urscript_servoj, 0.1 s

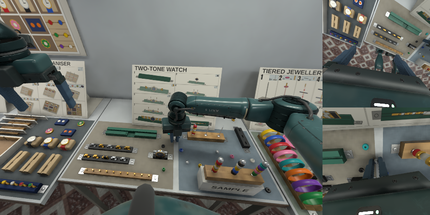R joints 76 32 -91 98 -103 84 68, 450 -108 17, 0 0 -100, -2 -100 0, 14. L joints 114 57 -88 108 -71 106 -126, 403 259 289, 1 0 -100, 0 -100 0, 110. Torso joints 315. Base. Camera 114 -10 493, 76 -9 -64, -11 -99 0
servoj([1.3222, 0.5504, -1.5818, 1.7068, -1.7997, 1.4653, 1.1912]) # right
rq_move(223) # right
servoj([1.9878, 0.9988, -1.5373, 1.8887, -1.2345, 1.8575, -2.1988]) # left
rq_move(0) # left
set_torso([0.315])
set_base([0.000, 0.000, 0.0000])

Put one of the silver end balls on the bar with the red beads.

servoj([1.3601, 0.5574, -1.5669, 1.7279, -1.7638, 1.4974, 1.0853]) # right
rq_move(254) # right
set_base([0.000, 0.000, -0.0001])
